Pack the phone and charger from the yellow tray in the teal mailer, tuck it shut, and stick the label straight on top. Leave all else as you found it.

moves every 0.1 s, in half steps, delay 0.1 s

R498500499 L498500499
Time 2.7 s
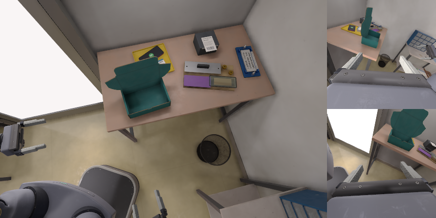C572 R482692216467545583577461551110e464597170 L379672279591527530537475411110e307595217

B502503497
B506509488
B512519475
B519528462
L495500504 B526537451
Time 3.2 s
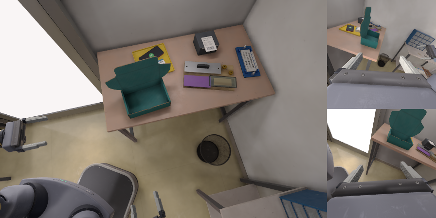C572 R480692215471545585579461547110e461597170 L381672284593527526533475409110e306595223

R498498503 B531543443
B534547437
B537551430
B538553427
B539554426
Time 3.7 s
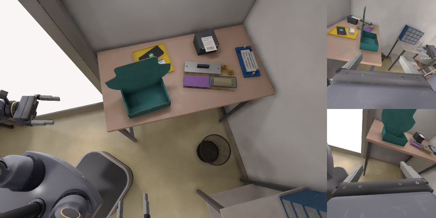C572 R468692216492545589588461528110e441597176 L387672306596527504511475404110e301595261

B539552428
B537550431
B534547437
B529541445
B523534454
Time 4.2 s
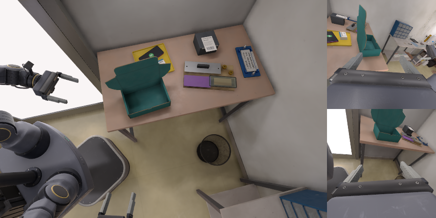C572 R456692221516545588592461503110e417597191 L402672329594527478485474405110e308595313

B518526464
B511517478
B505508490
hold
hold
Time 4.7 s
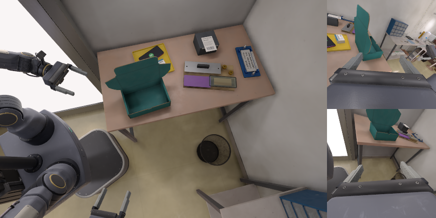C572 R453692223522545586592461496110e411597196 L407672335592527471477474406110e312595326

hold
hold
hold
hold
hold
L528502538501490505477
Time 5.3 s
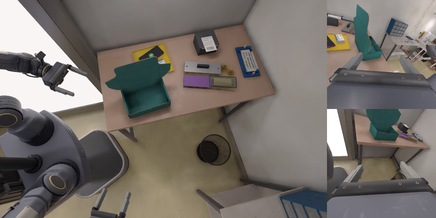C572 R453692222522545587592461496110e411597195 L407672334592527471478475406110e312595326

L557504576503480514500
L573508593504476516500
L571512587504474516500
L572520583504474516500
L572528578506474517500
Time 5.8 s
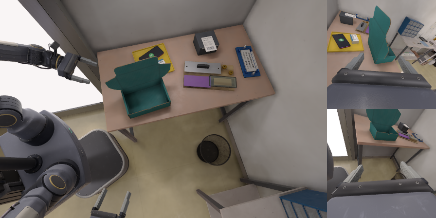C572 R453692222522545587592461496110e411597196 L421674352592538486496475403094e321596332

L573536577506474517500
L577542574504474516500
L576546571504474516500
L574546570506474517500
L576546571506472517500
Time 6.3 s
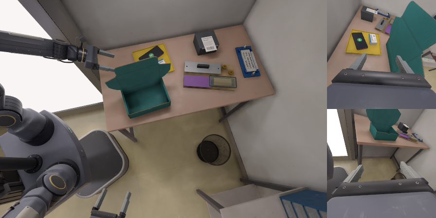C572 R453692222522545587592461496110e411597196 L441684372585552508521480404087e341600341

L572544567505474515500
L561538558503478514500e575536515
L552530550503482511500e576530494
L545526546504484509500e591526461
L550530549504482512500
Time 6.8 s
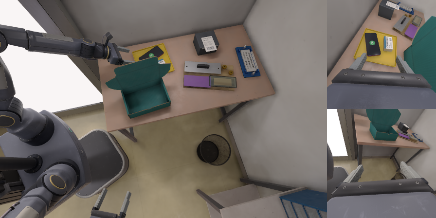C572 R453692223522545587592461496110e411597195 L459696388574562527543488410087e362609344

L561536558503478514500
L564536560505476515500
L559536561505476515500
L547526547504480512500
L528516526
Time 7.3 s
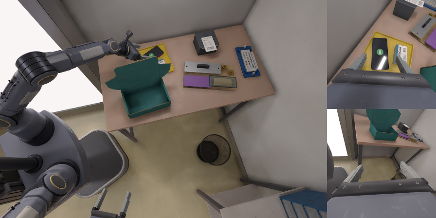C572 R453692222522545587592461496110e411597196 L474705403559570541560497420087e396628324

L513508513
hold
L498500503
hold
L497500501
hold
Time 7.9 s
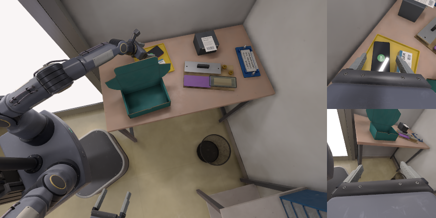C572 R453692222522545587592461496110e411597196 L479708407555571545563500423087e402637323

hold
L496498500
hold
L496498500
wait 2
L509526512
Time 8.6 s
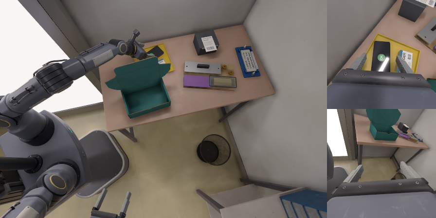C572 R453692222522545587592461496110e411597196 L479708407555571545563500423087e402637323

L518552520
L516556516
L509538508500498500500
L502530504
L501526503
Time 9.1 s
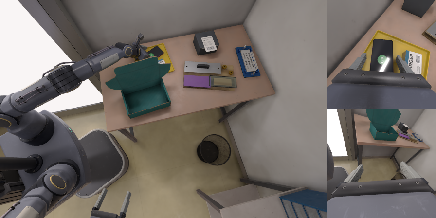C572 R453692222522545587592461496110e411597196 L482719410554571545564500423087e405646327

L499514502
L497504501
hold
L497500501500500500479
hold
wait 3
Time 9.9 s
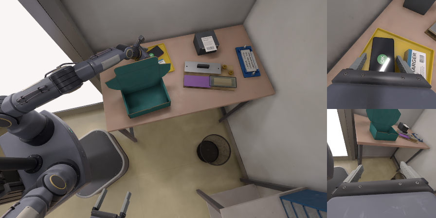C572 R453692222522545587592461496110e411597196 L483721410554571545564500423083e405649328

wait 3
L497500501500500500492
hold
hold
L496456500
L495412497
L493388484501502498500
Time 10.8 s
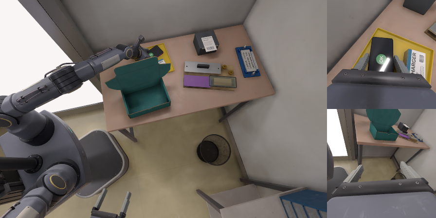C572 R453692222522545587592461496110e411597196 L482719410554571545564500423071e405647327

L485396470500504500500
L480400460500506500500
L477404453500506500500e475436452
L476408451500506500500
L477406449500506500500
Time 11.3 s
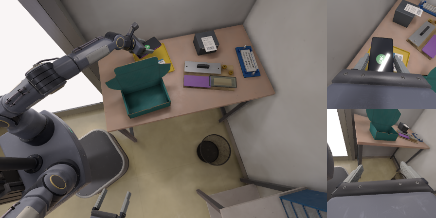C572 R453692222522545587592461496110e411597196 L479692402556571543561500421071e399629317

L476408451500506500500
L474406450500506500500
L474406450500508500500
L477408449500508500500
L481414446500506500500
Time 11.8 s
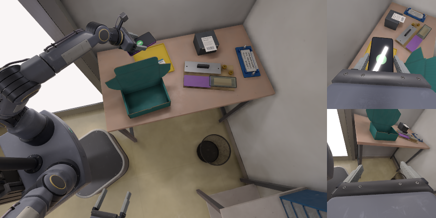C572 R453692222522545587592461496110e411597195 L473667388558571539556500417071e388614305

L484422441500506500500
L494434433501506498500
L502450427501506498500
L514466415500506500500
L521478407500506500500
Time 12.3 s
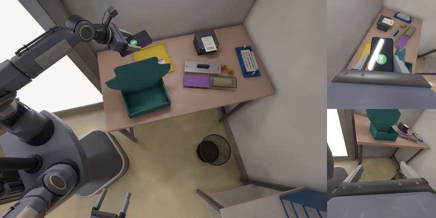C572 R453692222522545587592461496110e411597195 L470649371561570536551500414071e379607294

L528488403500508500500e499512443
L531496402500508500500
L529508410500506500500
L525520419500506500500
L519536437500508500500
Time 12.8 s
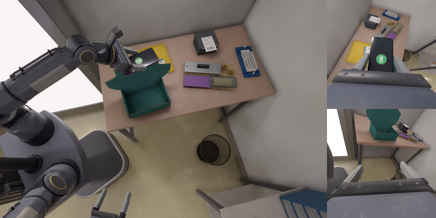C572 R453692222522545587592461496110e411597196 L478647346563571533546500411071e378610280

L513552454500508500500
L505570473498506499500
L501586482498506499500
L497596493501506498500
L495604501500506500500
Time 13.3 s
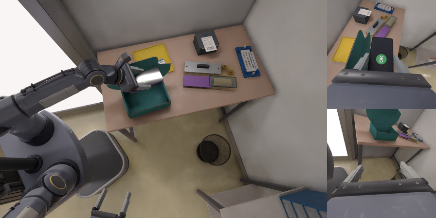C572 R453692222522545587592461496110e411597196 L482663335565571528540500408071e379612275

L494604506500506500500
L494602506500508500500
L493596503500508500500
L493582503500506500500
L495554501
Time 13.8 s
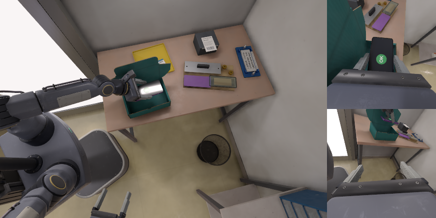C572 R453692222522545587592461496110e411597196 L482691335566571525534500406071e384613284

L495530501
L496510500
hold
hold
hold
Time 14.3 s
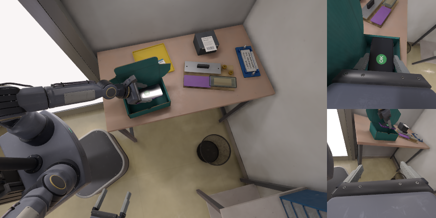C572 R453692222522545587592461496110e411597196 L481700336566571524533500406071e386613290

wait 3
L498522503
L496548507
L496566507
L495568504
L495562501
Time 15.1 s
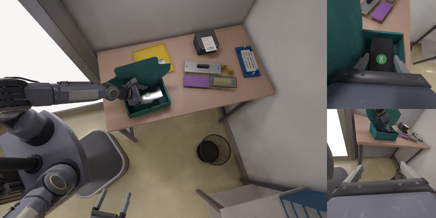C572 R453692222522545587592461496110e411597196 L481709337566571524533501406071e389615298

L496550500
L497536498
L498524499498502499512
L497510501
L497502501500500500500
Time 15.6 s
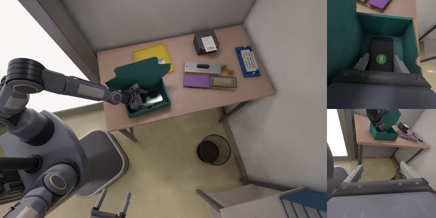C572 R453692222522545587592461496110e411597196 L481721336567571524533500406071e392620316

hold
hold
hold
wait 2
L484456495
L474416489
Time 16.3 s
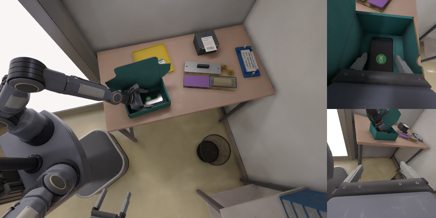C572 R453692222522545587592461496110e411597196 L481722336567571523533500406083e392620316

L470392484
L465400484500500500481
L452420476
L432446469500498500500
L416474461501496498500
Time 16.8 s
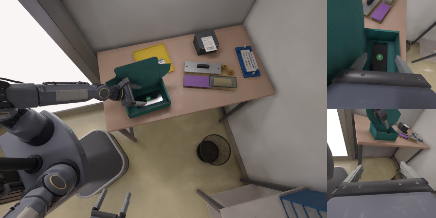C572 R453692222522545587592461496110e411597196 L473699332567571523532500405083e380608291

L406490455
L402496453500498500500
L401496455500498500500
L405498459500496500500
L409498473e432478508
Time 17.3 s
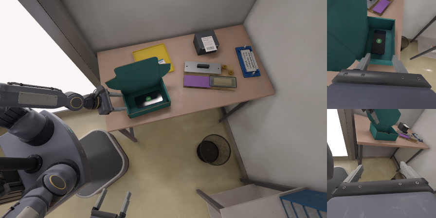C572 R453692222522545587592461496110e411597196 L449695320567570525535500406064e359596294

L421498495e441482521
L430500519500498500500e449486539
L438500545500496500500
L445500568
L456500585500498500500
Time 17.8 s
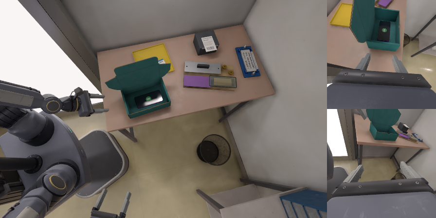C572 R453692222522545587592461496110e411597196 L429694321566570527537500407064e342591303

L463500597
L466500603500496500500
L471500599
L486502590501498498500
L502504583501496498500
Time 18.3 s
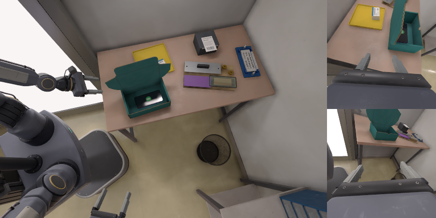C572 R453692222522545587592461496110e411597195 L419694346566570528539500408064e332592321

L526506574
L546508563
L568510550500498500500
L585512544501496498500
L594512538
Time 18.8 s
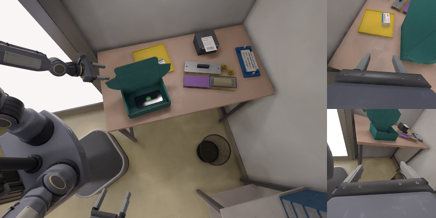C572 R453692222522545587592461496110e411597196 L428696365566569530541500409064e341596332

L597512537501496498500
L595512536
L598510535501498498500
L599510536501498498500
L599512536501496498500
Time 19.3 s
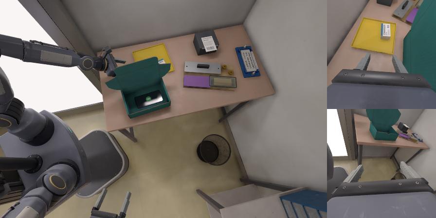C572 R453692222522545587592461496110e411597196 L457701376565569531543500410064e370607333

L599512536
L596510534501498498500
L587508534501498498500
L580506530
L554502519501498498500
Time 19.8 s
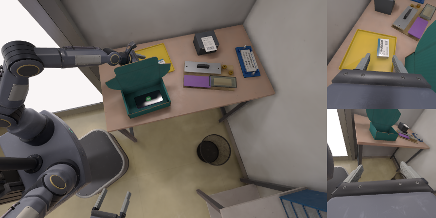C572 R453692222522545587592461496110e411597196 L483704386565569533546500411064e391624329

L529500510
L510496503
L501498503
hold
hold
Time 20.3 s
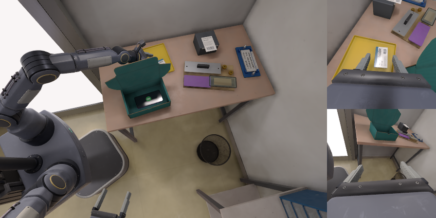C572 R453692222522545587592461496110e411597196 L489705388565568534546500411064e394627328

L514524508
L528550515
L525556513
L512538507
L502528504
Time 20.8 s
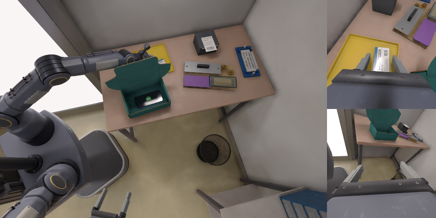C572 R453692222522545587592461496110e411597196 L494714390565568534546500411064e399636330

L501526503
L501516503
hold
hold
L496498500500500500483
hold
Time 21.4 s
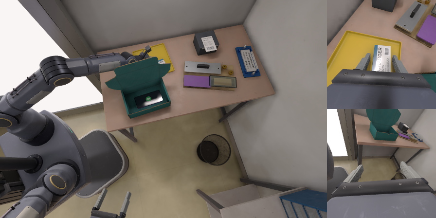C572 R453692222522545587592461496110e411597196 L494719390565568534546500411064e400640332

hold
hold
L497498501500500500497
hold
L498498499500500500496
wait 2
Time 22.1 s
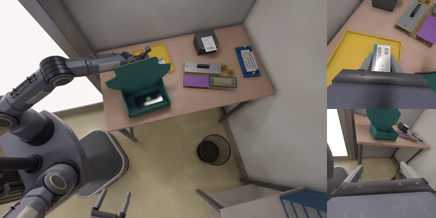C572 R453692222522545587592461496110e411597196 L494719390565568534546500411050e400640332

L497452501e486474496
L494406499e478450487
L484382492e471434475
L472392485500502500500e465432472
L462396482
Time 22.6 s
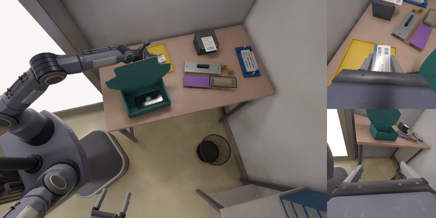C572 R453692222522545587592461496110e411597195 L493703390565568534546500411050e396631329

L457396479500502500500
L455396478500502500500
L455396478500504500500
L453398477
L455400478500502500500
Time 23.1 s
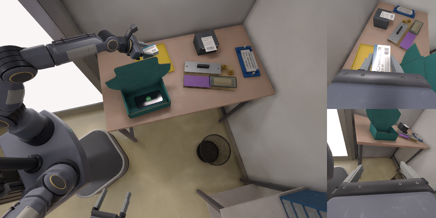C572 R453692222522545587592461496110e411597195 L481673383566568532543500410050e380609320

L457398474500502500500
L460404474500502500500
L468416464500504500500
L478428452
L494446436500502500500e483486455
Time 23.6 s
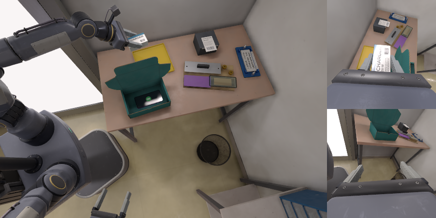C572 R453692222522545587592461496110e411597195 L472649375567568530541500409050e368600312

L506462424500502500500e499496439
L520478409500504500500e514506422
L529490401e522514417
L532500400500502500500e526522418
L531510406500504500500e524526421
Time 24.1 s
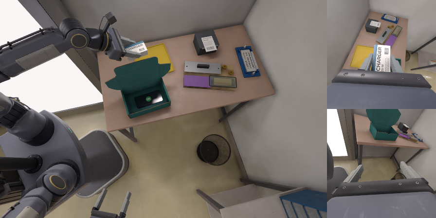C572 R453692222522545587592461496110e411597196 L476642352567568529539500408050e371602292

L524526421e520526435
L518542436e514522450
L510562460498502499500e515522460
L504580477498504499500e516518473
L500596493500504500500
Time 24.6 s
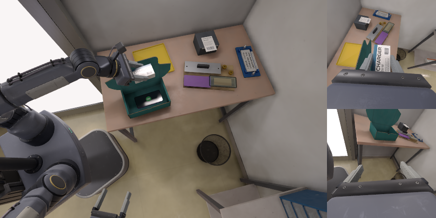C572 R453692222522545587592461496110e411597196 L482651335568568527537500407050e375607280

L496604500500504500500
L492608505
L492608505500502500500
L492602505500504500500
L493584503
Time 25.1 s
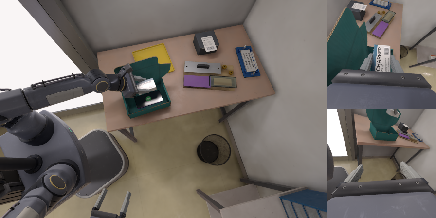C572 R453692222522545587592461496110e411597195 L482680335568568525535500406050e380609283

L493558503
L496530500
L496512500
hold
L497498501
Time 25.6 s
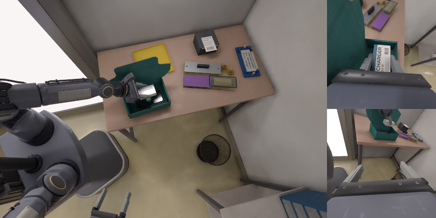C572 R453692222522545587592461496110e411597195 L481694335569568524533500406050e383610292

hold
L497502501
L498522503
L496546507
L496564507
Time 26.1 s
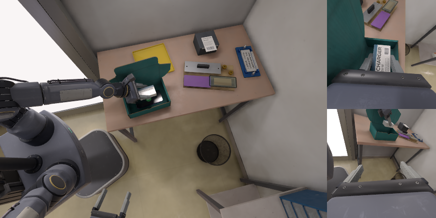C572 R453692222522545587592461496110e411597195 L481699336569568524533500406050e385611296

L495568504
L496564500
L496552500
L498538499
L498524499501500498511
